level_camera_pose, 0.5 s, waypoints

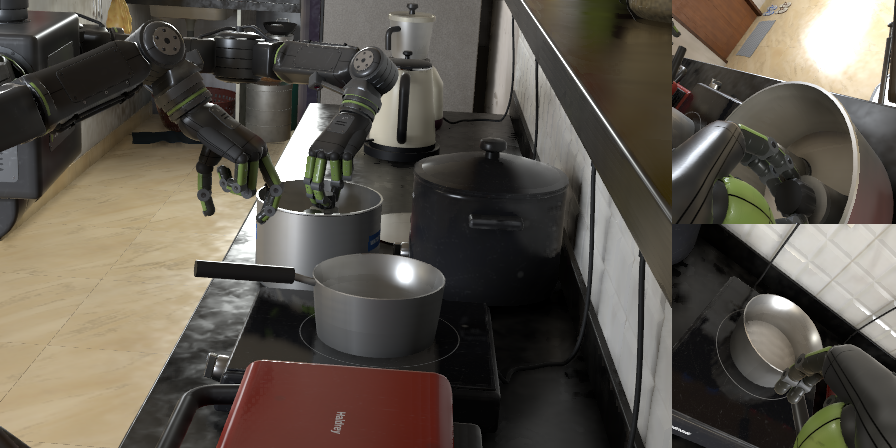R -109 417 1372, 0 100 0, 98 0 -19, 56, tips 15 11 124, 24 83 126, 7 82 126, -10 40 66, -22 39 60. L 8 508 1761, 1 100 0, 56 0 83, 21, tips 15 -27 124, 25 -65 125, 6 -62 124, -10 -43 56, -22 -42 51. Base. Camera 635, 1 30 95, 100 -4 0
R473604593500600500598500481056t500500500i500500500m500500500r500500500l500500500 L502627690501600500556500583021t500500500i500500500m500500500r500500500l500500500 B500500500

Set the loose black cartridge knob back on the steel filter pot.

R473604593500600500598500481057t500499500l501500500 L502627690500600500572500570006t500482495i498512496m500505498
